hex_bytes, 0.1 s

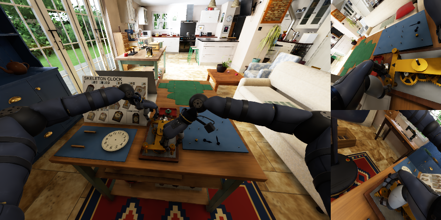R 32 421 298, 0 100 0, -94 0 -33, 29, tips 15 25 124, 24 69 125, 6 69 126, -10 40 66, -22 39 59. L -78 422 482, 0 100 0, -84 0 -55, 16, tips 15 -31 124, 24 -61 125, 6 -62 125, -10 -42 56, -21 -41 51. Base. Camera 508, 0 60 80, 100 0 0

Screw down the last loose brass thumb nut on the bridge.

7FE7FF8047FC8005F2B3A8008008008008008008008008008008008008008008008008008007FF811A24FDC800800800800800800800800800800800800800800800800800800
